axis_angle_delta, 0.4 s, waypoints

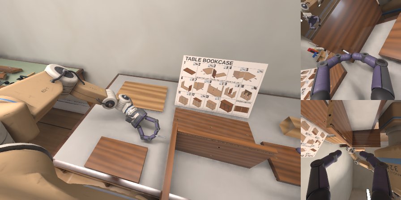R 371 -262 235, 0 85 -53, -100 0 0, 46, tips 0 -32 145, 0 31 146. L 345 139 71, -24 -94 -24, -64 34 -69, 1, tips 0 11 131, 0 -7 129. Base. Head 28 44. Camera 97 38 552, 63 34 -70, 47 -88 0

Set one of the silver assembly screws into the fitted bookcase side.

right position: 0.0 0.0 0.0; gripper: 4.6; thumb: 0.0 0.0 0.0; index: 0.0 0.0 0.0
left position: 0.2 -0.5 0.2; rotation: 0.98 0.22 0.02 4.6; gripper: 0.0; thumb: 0.0 -0.5 -0.3; index: 0.0 0.4 -0.1
base: 0.0 0.0 0.0
